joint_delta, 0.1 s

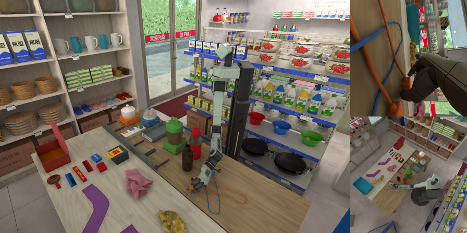R joints -86 37 64 -42 -50 -4, 274 773 24, 71 15 -69, 0 98 21, 30, tips 19 22 148, 20 91 150, 8 52 89, -13 48 80. Torso joints 507. Base. Camera 280 1626 1043, 11 -86 -49, -99 -11 -1

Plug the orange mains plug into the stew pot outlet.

R500500499500501500495t501505500i500496500m500500500r500501500 B500500500
